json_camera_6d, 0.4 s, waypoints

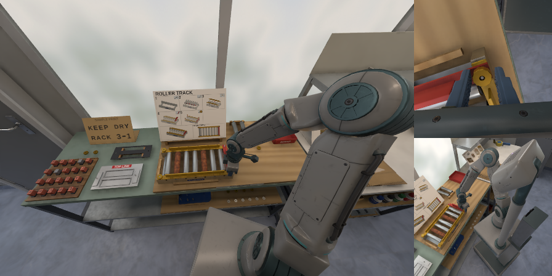R 120 167 708, -1 67 74, -18 73 -66, 32. Base. Head 18 48. Camera 731, 0 -67 -74
{"arm": {"position": [0.120, 0.167, 0.708], "rotation": [0.984, 0.137, -0.115, -0.179, 0.731, -0.659], "gripper": 0.032}, "base": [0.000, 0.000, 0.000], "head": [0.314, 0.837]}

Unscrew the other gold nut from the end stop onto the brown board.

{"arm": {"position": [0.120, 0.166, 0.709], "rotation": [0.434, 0.668, -0.605, -0.901, 0.319, -0.294], "gripper": 0.032}, "base": [0.000, 0.000, 0.000], "head": [0.314, 0.837]}
